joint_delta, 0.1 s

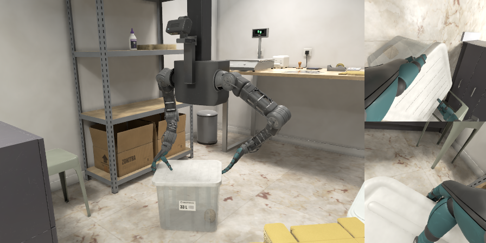R joints -28 13 -34 116 -27 -84 100, 245 -121 351, -6 28 -96, 48 -83 -27, 96, tips 15 -9 124, 21 102 125, 5 103 125, -12 103 122. L joints 2 62 -121 107 77 74 101, 29 187 449, 60 -78 16, -38 -10 92, 28, tips 55 -104 74, 27 -143 96, 8 -150 105, -16 -142 100. Torso joints 44. Base. Camera 1520 1027 1101, -77 -59 -24, -61 79 -2

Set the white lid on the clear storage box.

R493504487501502500512486t500500500i499487503m500494501r500500500 L498489497484476512522497t500500500m494507507r498501501 T499 B500500500
